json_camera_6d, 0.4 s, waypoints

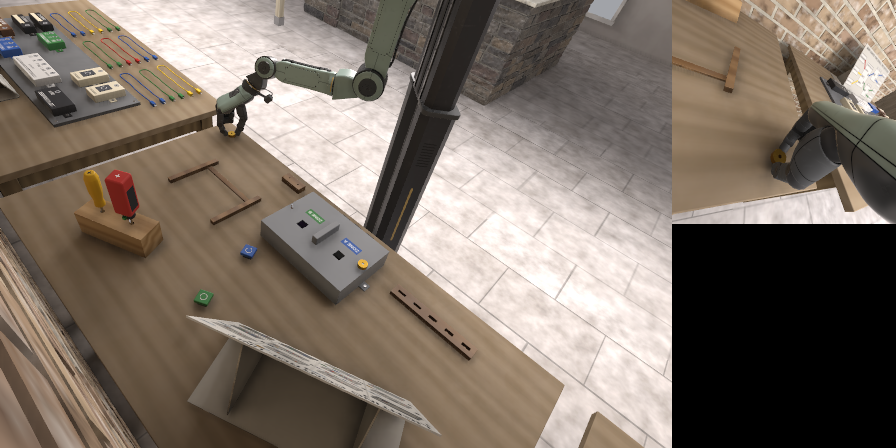R -374 -331 1383, -17 68 71, -95 9 -31, 9, tips 20 37 148, 21 76 150, 8 53 81, -13 49 72. Base. Camera 835, 17 -69 -71
{"arm": {"position": [-0.374, -0.331, 1.383], "rotation": [0.279, 0.725, -0.630, -0.945, 0.091, -0.314], "gripper": 0.009, "thumb": [0.020, 0.037, 0.148], "index": [0.021, 0.076, 0.150], "middle": [0.008, 0.053, 0.081], "ring": [-0.013, 0.049, 0.072]}, "base": [0.000, 0.000, 0.000]}

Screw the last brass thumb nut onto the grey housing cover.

{"arm": {"position": [-0.318, -0.281, 1.250], "rotation": [0.610, 0.638, -0.470, -0.775, 0.355, -0.523], "gripper": 0.000, "thumb": [0.020, 0.049, 0.145], "index": [0.023, 0.064, 0.146], "middle": [0.008, 0.054, 0.076], "ring": [-0.013, 0.051, 0.068]}, "base": [0.000, 0.000, 0.000]}
